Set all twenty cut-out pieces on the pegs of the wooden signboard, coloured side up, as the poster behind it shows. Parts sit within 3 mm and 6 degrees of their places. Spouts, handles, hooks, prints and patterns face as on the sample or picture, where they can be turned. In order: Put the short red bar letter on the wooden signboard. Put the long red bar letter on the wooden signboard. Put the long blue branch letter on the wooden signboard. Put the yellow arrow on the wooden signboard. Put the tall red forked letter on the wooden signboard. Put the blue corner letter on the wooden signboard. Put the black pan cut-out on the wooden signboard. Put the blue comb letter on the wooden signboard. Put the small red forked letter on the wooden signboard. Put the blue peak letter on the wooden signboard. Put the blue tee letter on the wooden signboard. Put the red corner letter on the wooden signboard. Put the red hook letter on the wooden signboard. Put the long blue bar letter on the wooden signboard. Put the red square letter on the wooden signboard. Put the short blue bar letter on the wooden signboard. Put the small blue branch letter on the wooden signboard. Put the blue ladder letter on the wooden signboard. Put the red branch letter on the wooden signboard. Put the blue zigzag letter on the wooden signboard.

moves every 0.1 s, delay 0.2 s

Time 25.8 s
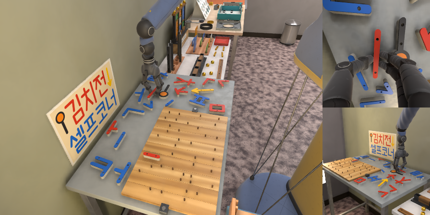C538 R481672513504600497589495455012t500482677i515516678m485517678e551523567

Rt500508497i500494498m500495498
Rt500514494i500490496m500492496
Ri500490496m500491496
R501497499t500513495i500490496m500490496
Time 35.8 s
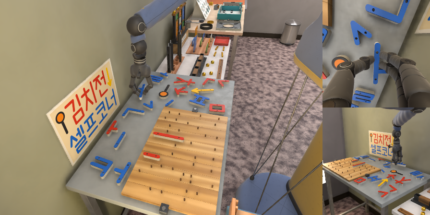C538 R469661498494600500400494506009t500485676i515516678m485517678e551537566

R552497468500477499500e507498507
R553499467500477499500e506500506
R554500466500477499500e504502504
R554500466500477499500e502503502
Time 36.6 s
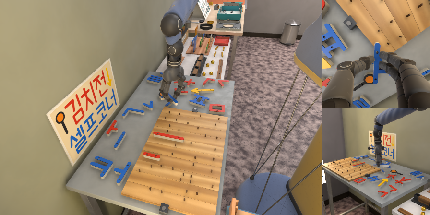C538 R517658471494600497421493439009t500485676i515516678m485517678e554536570

R553500466500477499500
R552500467500477499500
R550502469500478499500
R544504473500481499500e487512483
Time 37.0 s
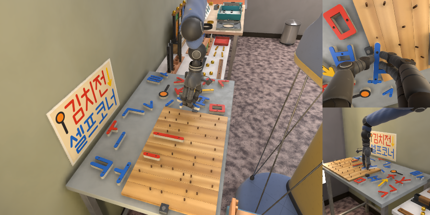C538 R538659459495600495443494418009t500485676i515516678m485517678e549539564

R537507478500485499500e488511483
R525507485500490499500
R514506491500494499500
R506502496
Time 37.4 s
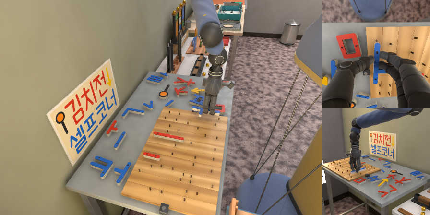C538 R556661450497600495467494406009t500485676i515516678m485517678e543544555

hold
R501499499
hold
hold
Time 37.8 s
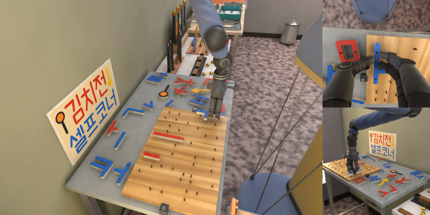C538 R558663449498600495470494405009t500485676i515516678m485517678e543545554

hold
R501500499
R502502499499501501500
R502504500499502501500
R502504500
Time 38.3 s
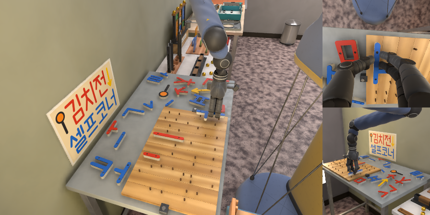C538 R558663448498600494469493405009t500485676i515516678m485517678e544546555

R501504499
R500504499
R500504499
R501504499
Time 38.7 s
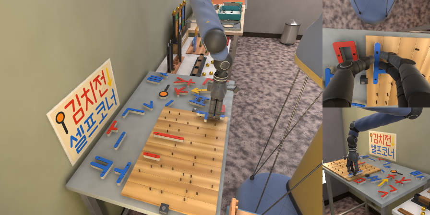C538 R559666449497600494468493405009t500485676i515516678m485517678e544548555

R501504499
R501503499
R501502499
hold
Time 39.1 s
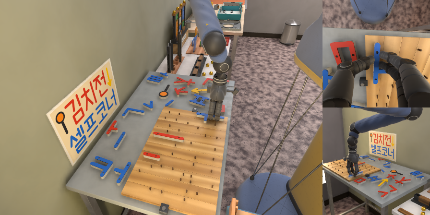C538 R558668449497600494468493405009t500485676i515516678m485517678e545549555

hold
R501499499
hold
Rt500513495i500488495
hold
Rt500510496i500491496m500491497
Rt500504499i500497499m500497499
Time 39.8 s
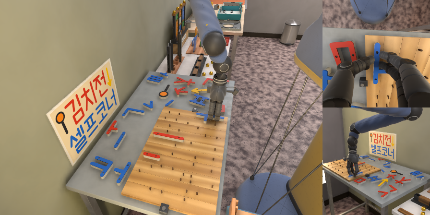C538 R558668449497600494468493405011t500484677i515517678m485517678e545550555

Rt500499500i500501500m500501500
Rt500498500i500502500m500502500
Rt500497500i500503500m500503500
Rt500497500i500503500m500503500
Ri500502500m500502500
Rt500498500m500499500
R501498499t500498500
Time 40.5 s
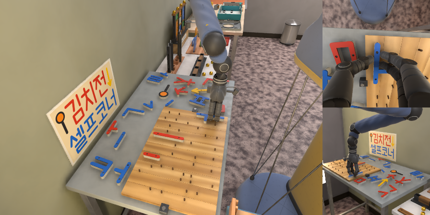C538 R558668449497600494468493405017t500481677i515520678m485521678e545550555

R501493499
R501488500t500498500
R501485506500499500500m500501500
R501484515501497500500
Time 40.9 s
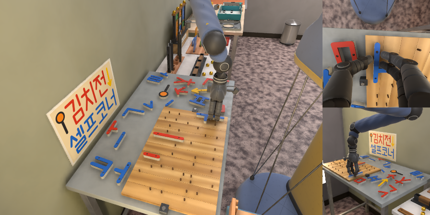C538 R559666449497600493468493405018t500479677i515521678m485519678e545548556

R500485529501495500500
R500489542500494500500e540483546
R500494550500493500500
R500497554500492500500
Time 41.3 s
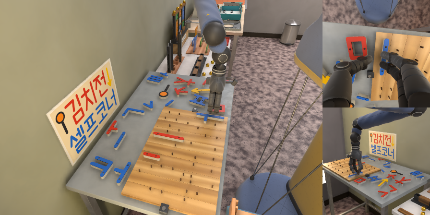C538 R558660461498600494475493404020t500478677i515521678m485520678e554542569

R500499556501492499500
R500499556501491500500e559489541
R499500554501491500500e558488538
R499501553501492500500e557491533
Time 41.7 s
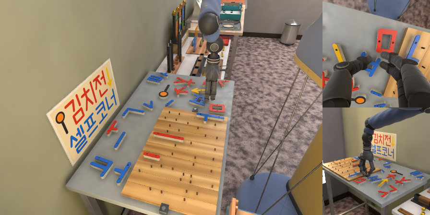C538 R557660486499600494487494401020t500478677i515521678m485520678e578537590

R500504547501493500500e549495525
R500506539501495500500e538497517
R500507525501496500500
R500506513
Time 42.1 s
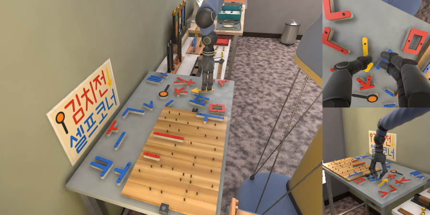C538 R555662509500600494498494400020t500478677i515521678m485520678e598534601

R501503505
hold
hold
hold
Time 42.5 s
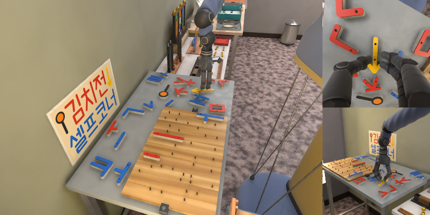C538 R555664511500600495500495400020t500478677i515521678m485520678e601534603

R500504500500499500500t500498500i500502500m500502500
R500510501500498500500
R500513501t500498500m500502500
R500513499
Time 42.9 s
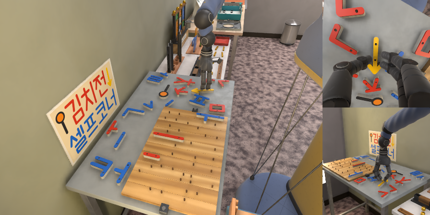C538 R555667512500600495501495400023t500476677i515522678m485522678e601535603

R501510499
R501507499
hold
hold
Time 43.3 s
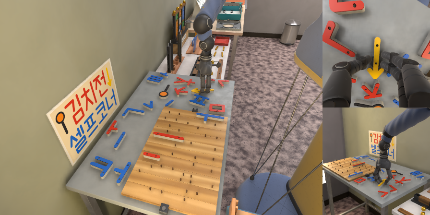C538 R555672512500600495501495400024t500476677i515522678m485523678e600538602

hold
Rt500505500i500495500m500495500
hold
Rt500505500i500495500m500495500
Rt500505500i500495500m500495500
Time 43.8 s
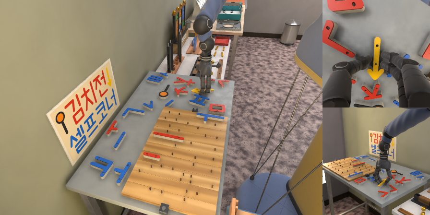C538 R555672512500600495501495400020t500478677i515520678m485520678e600538602

Rt500505500i500495500m500495500
Rt500501500i500499500m500499500
Rt500505497i500496498m500496498
Rt500510495i500492496m500493496
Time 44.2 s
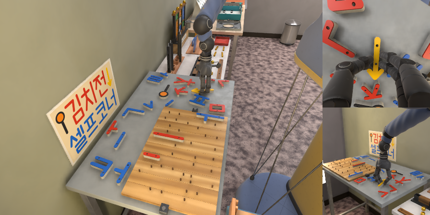C538 R555672512500600495501495400012t500482677i515516679m485516679e600538602

Rt500514494i500490496m500490496
R501499499
R501494499
R501485499
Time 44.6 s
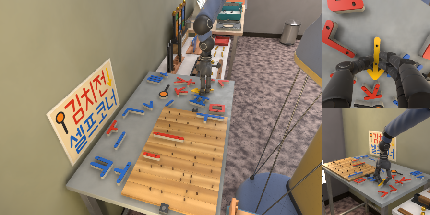C538 R555672512500600495501495400010t500483676i515515678m485516678e600538602

R499477497500496500500
R496473493500490500500e497487500
R490476486500480500500
R483481479500469500500
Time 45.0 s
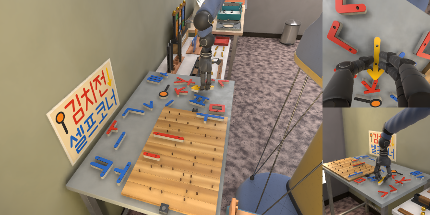C538 R553662510500600494513494401010t500484676i515515678m485516678e600534602

R479489475501462500500
R477495472501457500500e456496478
R476498470500455499500
R476498470500454500500
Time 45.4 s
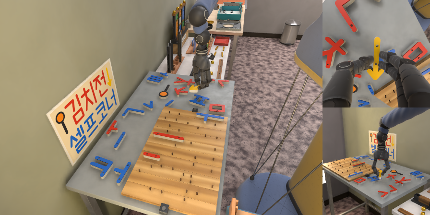C538 R544659499504600496567494426010t500484676i515515678m485516678e584532594

R477498470500454500500
R476498470500454500500e459497470
R476498470500454501500e460495467
R476498470500454501500e464494469
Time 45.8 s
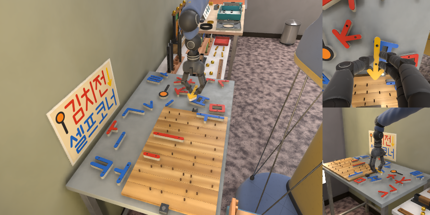C538 R535659487506600499597494478010t500484676i515515678m485516678e565531581

R477498470500454501500e466494468
R477498470500454500500
R477499470500454500500
R477500471500455501500
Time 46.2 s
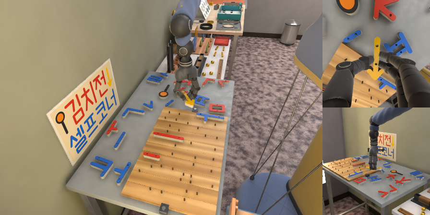C538 R523658472505600503584494554010t500484676i515515678m485516678e549528565

R479503474500459501500e476495469
R482505477500465501500
R487507482500474501500
R494507490500484500500
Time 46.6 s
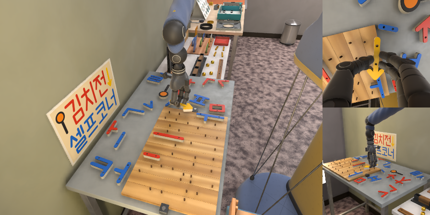C538 R515660462503600505545494589010t500484676i515515678m485516678e539526550

R497504495500492500500
hold
hold
R501498499500500501500
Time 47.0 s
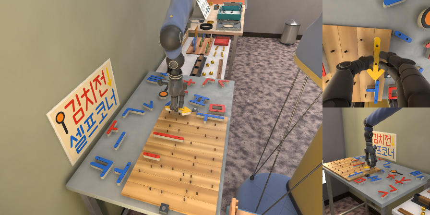C538 R513663459502600506530494595010t500484676i515515678m485516678e536527547

hold
R501499499
R501500499
R501502499500501500500
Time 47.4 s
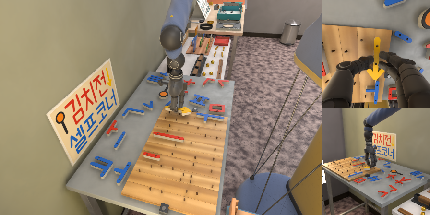C538 R513663459501600506530494595010t500484676i515515678m485516678e536527547

R501504499
R501504499
R501504499
R501504499
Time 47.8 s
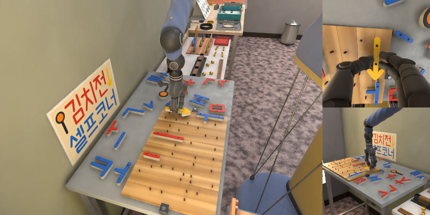C538 R513665459501600506531494595010t500484676i515515678m485516678e536528547

R501504499
R501504499
R500504499
R500503499
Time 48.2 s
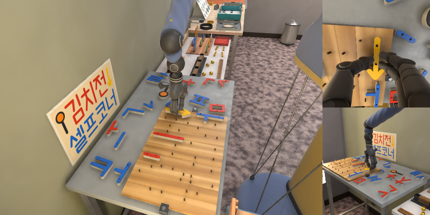C538 R513667459501600506531494595010t500484676i515515678m485516678e536530546

R501501499
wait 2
Rt500508497i500493498m500493498
Rt500502499i500498499m500498499
Rt500499500i500501500m500501500
Rt500498500i500502500m500502500
Rt500497500i500503500m500503500
Rt500498500
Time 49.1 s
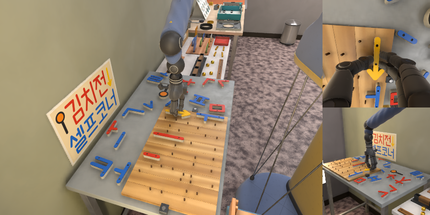C538 R513668459501600506531494595014t500481676i515518678m485518678e536531546

Rm500501500
hold
R501498499t500498500
R501492499
R501485501
R502482508500502500500i500501500m500501500
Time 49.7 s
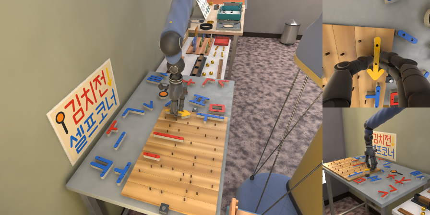C538 R513667459501600506531494595018t500479676i515519678m485519678e536530546

R504484518500504500500
R506487532500505500500
R507490543500507500500t500499501e527491535
R508494550500509500500e532492539
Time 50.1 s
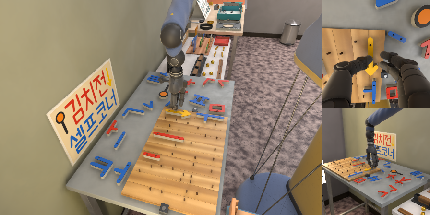C538 R514661468501600505536494593019t500479676i515520678m485520678e542526555

R509498553500509499500
R510500555500509499500
R508498555501510500500
R509498555501510500500e540499535
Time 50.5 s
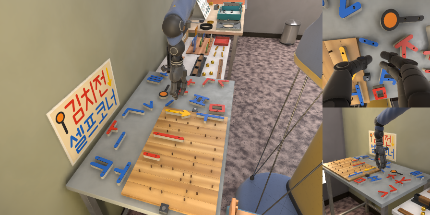C538 R517660492503600505548495588020t500478677i515520678m485520678e557524573

R509498555500509500500e542498532
R509499554500509500500e541499530
R509499555501510500500e541500527
R509500554501510500500e539501524
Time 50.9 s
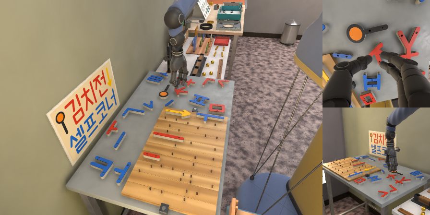C538 R519660516503600504560495580020t500478677i515520678m485520678e575523588

R509502551500509500500e538503522
R507503544500507500500e530502516
R506506536501506500500
R504507523501504500500
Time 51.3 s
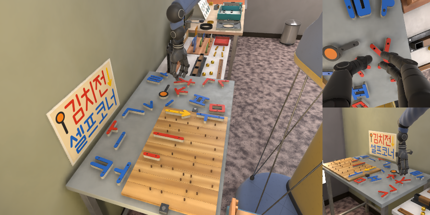C538 R522661539504600503570495571020t500478677i515520678m485520678e591523598

R503505512501502500500
R501502503
hold
hold
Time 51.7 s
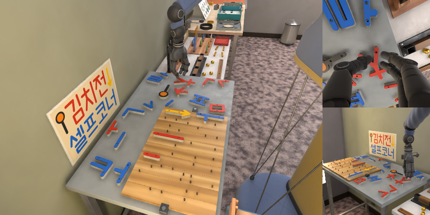C538 R522664546504600503573494568020t500478677i515520678m485520678e594525600

R502499499i500501500m500501500
R502504500t500498500i500503500m500503500
R501509500
R500512499
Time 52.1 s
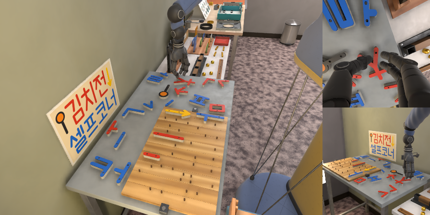C538 R523665547504600504573494568021t500477677i515521678m485521678e594525600

R501512499500500501500
R501510499
R501506499
R501502499
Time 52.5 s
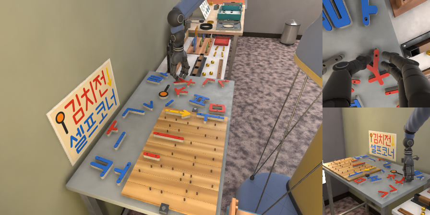C538 R522671547504600504573495568025t500476677i515523678m485523678e593527599

hold
R501498499
hold
Rt500505500i500496500m500496500
Rt500506500i500495500
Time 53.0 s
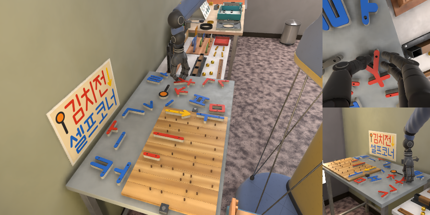C538 R522672547504600504573495568024t500476677i515523678m485523678e593528599

Rt500506500i500495500m500496500
Rt500506500i500495500m500495500
Rt500506500i500495500
Rt500501500i500499500m500495500
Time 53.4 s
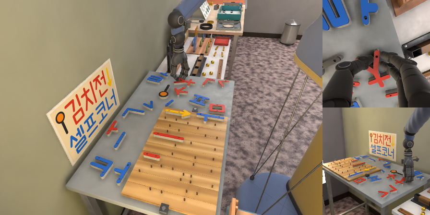C538 R522672547504600504573495568012t500483677i515518678m485518678e593528599

Rt500504498i500497499m500498499
Rt500509495i500493497m500494497
Rt500515493i500489495m500491496
hold
R501497499
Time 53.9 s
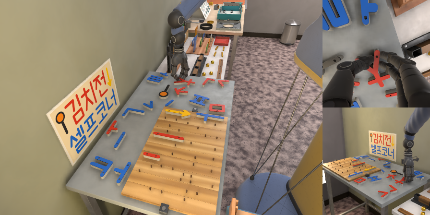C538 R522672547504600504573495568010t500484676i515517678m485517678e593528599

R501489499m500490497
R501481498500501500500
R500475490500505500500e499491500
R497474479500511500500
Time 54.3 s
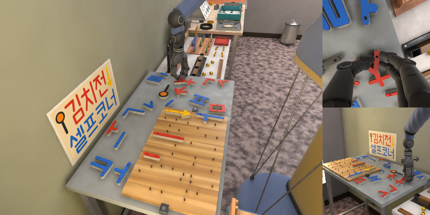C538 R522669547504600504573495568009t500485676i515516678m485517678e594527600

R494478465500520499500
R493485452500528499500
R491492445501532499500
R491497442500534500500e463504479
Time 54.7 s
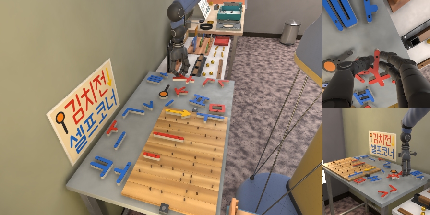C538 R521660535504600502587495549009t500485676i515516678m485517678e587524596

R491498441500535500500e463506477
R492498441500536500500e465508476
R492499440499536500500e465511474
R491499439499536500500e466512473
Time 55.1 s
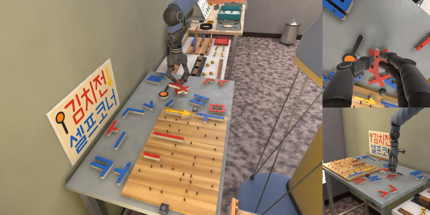C538 R517659507506600500600494492009t500485676i515516678m485517678e570527585

R491499439500537500500e466513471
R489496438500537501500e466511468
R491499438499537500500e468514467
R492499438499537500500e469515465
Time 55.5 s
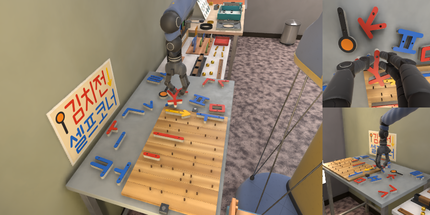C538 R514659480505600498580495441009t500485676i515516678m485517678e555531570

R492498438499537500500e470516463
R491498438499537501500e472517462
R491498438500537501500e472515459
R491499438500537500500e473515457
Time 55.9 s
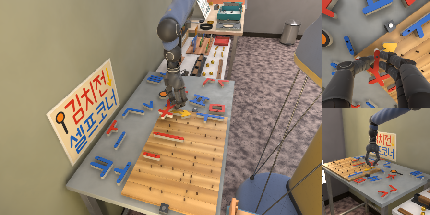C538 R511659455503600495543494410009t500485676i515516678m485517678e541537553

R491499438499537500500e475515455
R491499438500537501500e475509452
R492499439500536501500e474497447
R492501440500535501500e476494445
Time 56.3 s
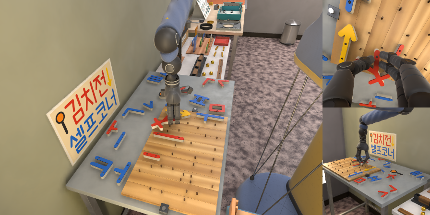C538 R507659425500600494481494402009t500485676i515516678m485517678e529543530

R493504447500532501500e480492448
R494506455499527501500e486499456
R496506470499518501500t500513495i500490497m500490496
R498507484499510501500
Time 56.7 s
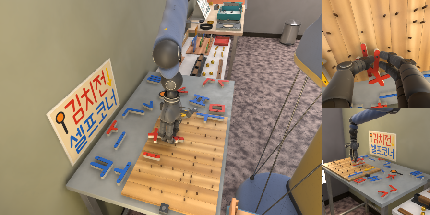C538 R504661404497600496441495419009t500485676i515516678m485517678e521540506

R499504493500505501500
hold
hold
hold
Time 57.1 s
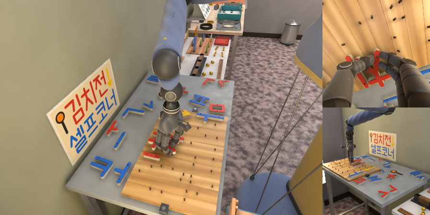C538 R503663397496600496430494429009t500485676i515517678m485516678e520542502

R502500499
R502501499500499501500
R502502499
R501503499500500501500
